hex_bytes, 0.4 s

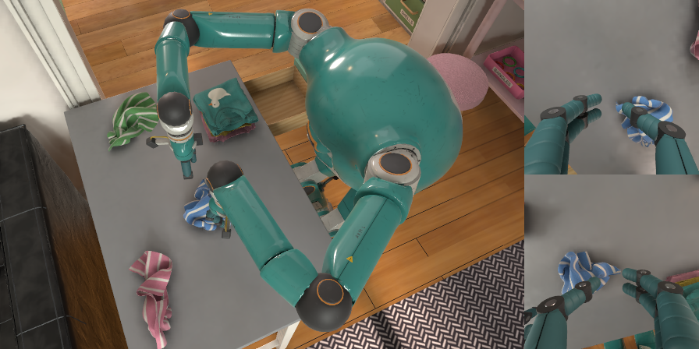R -173 919 548, -1 100 0, -13 0 99, 30, tips 0 -24 146, 12 23 147, -12 23 147. L -58 946 398, 1 100 1, -100 1 9, 28, tips 0 23 145, 12 -22 146, -12 -22 146. Base. Camera 1740, 2 87 50, 100 -2 0

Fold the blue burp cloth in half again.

800800800800800800C198008008008008008008008008006D88D79A680D807B09C86800800800800800800800800800800800800
